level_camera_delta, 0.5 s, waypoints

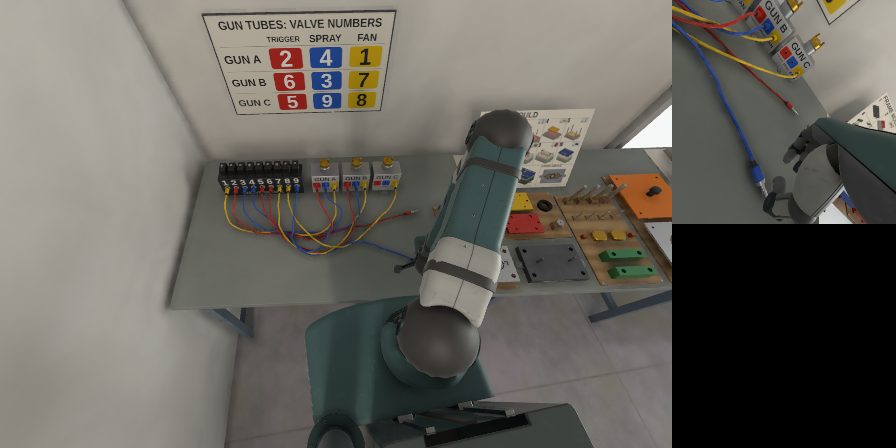R 288 901 408, 22 97 -2, 12 0 99, 12, tips 17 28 106, 17 66 108, 6 43 74. Base. Head -10 59. Camera 948, 0 86 51, 100 0 0

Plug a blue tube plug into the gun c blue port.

R496550502500509508501t500499500i500500500m500500499 B500500500
